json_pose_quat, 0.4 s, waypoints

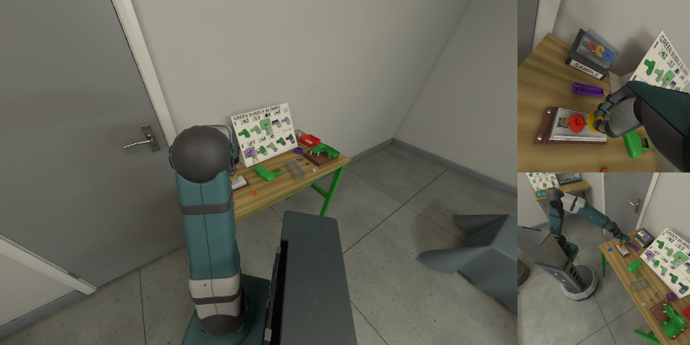R 220 -519 91, 0 0 -100, 27 -96 0, 3, tips 14 35 124, 23 54 125, 7 54 125. Base. Head -78 40. Camera -43 90 647, 16 -75 -64, -98 -21 0
{"arm": {"position": [0.220, -0.519, 0.091], "rotation": [0.001, -0.991, -0.135, 0.000], "gripper": 0.003, "thumb": [0.014, 0.035, 0.124], "index": [0.023, 0.054, 0.125], "middle": [0.007, 0.054, 0.125]}, "base": [0.000, 0.000, 0.000], "head": [-1.364, 0.700]}

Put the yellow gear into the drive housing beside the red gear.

{"arm": {"position": [0.221, -0.519, 0.078], "gripper": 0.000, "thumb": [0.014, 0.040, 0.123], "index": [0.023, 0.052, 0.124], "middle": [0.006, 0.052, 0.124]}}
